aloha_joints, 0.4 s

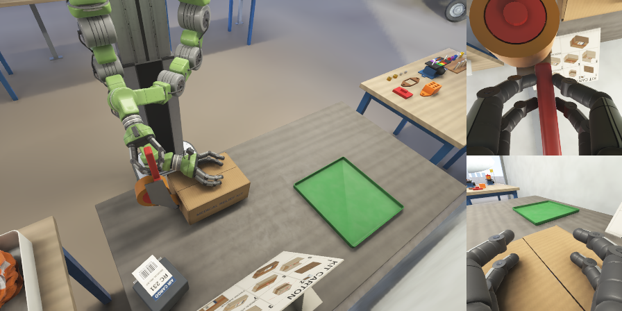R joints -4 -6 51 42 98 -65 21, 640 40 130, 51 84 -15, 85 -52 0, 76, tips 19 -46 146, 18 45 146, -18 45 147, -18 -45 147. L joints -50 25 38 53 -22 -88 -27, 640 -199 264, 88 5 -47, 4 98 18, 15, tips 19 16 146, 18 -16 145, -18 -13 145, -18 18 147. Torso joints 651. Base. Camera 1196 -274 910, -57 38 -73, 49 87 7
[-0.878, 0.439, 0.659, 0.926, -0.377, -1.541, -0.476, 0.12, 0.019, 0.016, 0.146, 0.018, -0.016, 0.145, -0.018, -0.013, 0.145, -0.018, 0.018, 0.147, -0.063, -0.104, 0.898, 0.737, 1.716, -1.126, 0.362, 0.60, 0.019, -0.046, 0.146, 0.018, 0.045, 0.146, -0.018, 0.045, 0.147, -0.018, -0.045, 0.147, 0.651, 0.000, 0.000, 0.000]

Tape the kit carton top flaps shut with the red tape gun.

[-0.867, 0.432, 0.711, 0.951, -0.341, -1.596, -0.563, 0.00, 0.018, -0.010, 0.132, 0.018, 0.022, 0.122, -0.018, 0.020, 0.126, -0.018, -0.023, 0.122, -0.064, -0.099, 0.889, 0.727, 1.709, -1.130, 0.357, 0.60, 0.019, -0.046, 0.146, 0.018, 0.046, 0.146, -0.018, 0.052, 0.147, -0.018, -0.050, 0.147, 0.651, 0.000, 0.000, 0.000]
